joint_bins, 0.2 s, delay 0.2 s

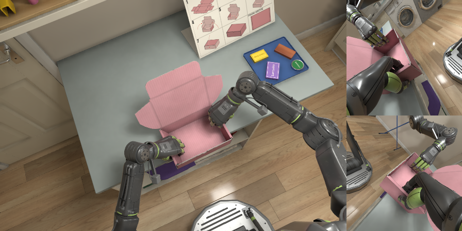R joints 54 29 -46 79 89 -90 -66, 491 -117 911, 1 1 -100, -23 97 1, 2, tips 17 33 124, 21 51 126, 3 49 123, -12 46 121, -27 49 109. L joints 41 29 -37 92 75 -85 -49, 464 105 878, 1 1 -100, -3 100 1, 22, tips 16 -35 123, 21 -71 125, 3 -72 125, -13 -72 121, -28 -77 109. Torso joints 439. Base. Camera 215 115 1867, 38 -8 -92, -40 -91 -9

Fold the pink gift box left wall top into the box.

128 128 128 128 128 128 128 0 128 128 128 128 128 128 128 128 128 128 128 128 128 128 128 123 129 134 127 136 132 120 4 129 125 126 128 131 127 129 130 128 128 129 129 128 129 128 128 128 128 128
